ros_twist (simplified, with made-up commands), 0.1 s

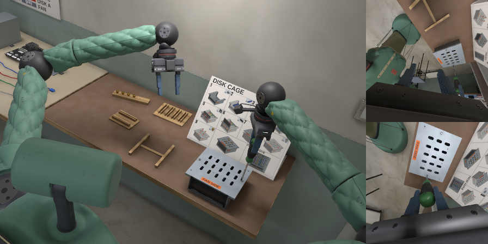R 699 -199 260, 0 0 -100, 83 56 -1, 32. L 676 156 325, -34 -41 -85, 76 -65 0, 54. Base. Camera -243 -410 1034, 70 37 -61, 55 -82 13

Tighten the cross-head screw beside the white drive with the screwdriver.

right_twist: {linear: {x: 0.006, y: -0.003, z: 0.001}, angular: {x: 0.00, y: -0.01, z: -0.50}}
right_gripper: {position: 0.000}
left_twist: {linear: {x: 0.000, y: 0.000, z: 0.000}, angular: {x: 0.00, y: 0.00, z: 0.00}}
left_gripper: {position: 0.054}
cmd_vel: {linear: {x: 0.000, y: 0.000}, angular: {z: 0.00}}
